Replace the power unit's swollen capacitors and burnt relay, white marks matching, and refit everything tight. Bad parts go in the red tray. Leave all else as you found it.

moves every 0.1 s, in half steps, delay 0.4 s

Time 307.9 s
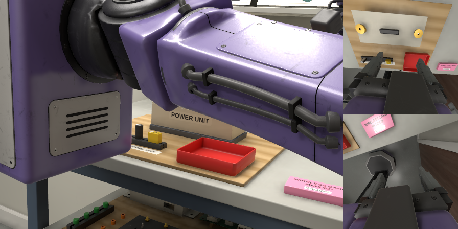C513 R558534379500600500580500440094e542513304 L520531482500600500580500440094e440454466

hold
R495500514500508500466 L493500507500524500466
R493500531500516500500 L489502516500550500500
R488500562500530500500 L481504528500586500500
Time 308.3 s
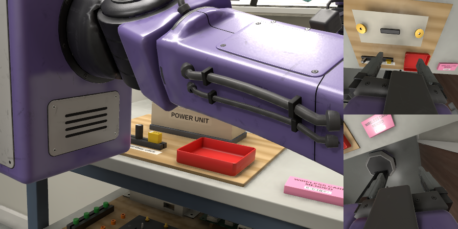C513 R559534379500600500580500440094e542513304 L520531482500600500580500440094e440454466

R484500586500542500500 L474506538500610500500
R479500612500556500500 L470506543500624500500e463526564
R475500627500564500500 L470506543500628500500e462534566
R474502635501568498500 L470506543500630500500e463538564
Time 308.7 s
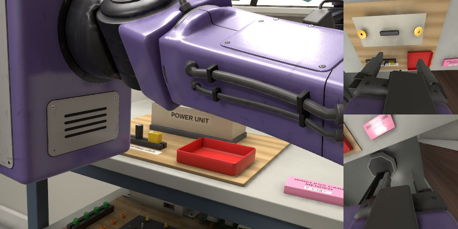C513 R558534383500600500575500433060e546511307 L518531484500600500563500422094e438455470

R475502638501570498500 L470508543500630500500e465538558
R473502637503570499500 L470506543502630501500e465540554
R472500639503570499500 L471508541502630501500e466544549
R472502639503570499500 L471508541500630500500e468546546
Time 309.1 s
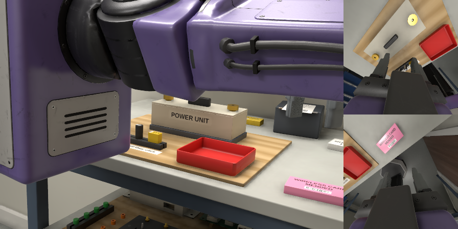C513 R555534401500600499551499414060e556502318 L514532490500600500501500400060e433458478

R474502640503570499500 L470508543500630500500e468546543
R475502638503572499500 L470508543500630500500e467546540
R473504637503570499500e479448632 L470510543500632500500e469548537
R472504639503570499500e463436630 L471510541500630500500e470550533
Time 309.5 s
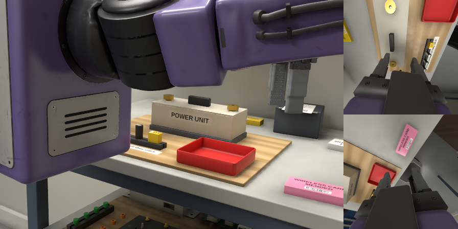C513 R550534428500600499506499400060e566489347 L508534499500600500423500436060e425467490

R473506637503570499500e442426630 L471510541502626501500e473548528
R475504638503572499500e425426628 L475508536502610501500e477542523
R474506635503570499500e407430628 L479508527500588500500
R478504626503564499500e390436623 L487504515500552500500
